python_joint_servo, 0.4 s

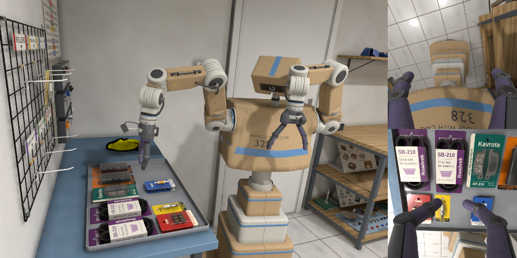R joints 144 8 104 90 58 46 -31, 316 -594 180, 3 -11 -99, -98 -22 0, 33, tips 0 -25 146, 0 25 146. L joints 160 -16 -111 81 -49 68 -68, 281 -42 238, 0 0 -100, 0 -100 0, 126, tips 0 75 146, 0 -74 147. Torso joints 384. Base. Camera 1189 -555 566, -95 15 -28, 13 99 7
right.servo_j([2.512, 0.145, 1.812, 1.564, 1.013, 0.811, -0.547])
right.gripper.move(0.033)
right.move_thumb(0.000, -0.025, 0.146)
right.move_index(0.000, 0.025, 0.146)
left.servo_j([2.793, -0.287, -1.938, 1.409, -0.862, 1.192, -1.193])
left.gripper.move(0.126)
left.move_thumb(0.000, 0.075, 0.146)
left.move_index(0.000, -0.074, 0.147)
torso.move(0.384)
base.move(0.000, 0.000, 0.000)

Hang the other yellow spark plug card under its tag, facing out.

right.servo_j([2.437, 0.264, 2.039, 1.599, 1.031, 0.833, -0.467])
left.servo_j([2.790, -0.286, -1.937, 1.413, -0.862, 1.189, -1.192])
torso.move(0.385)
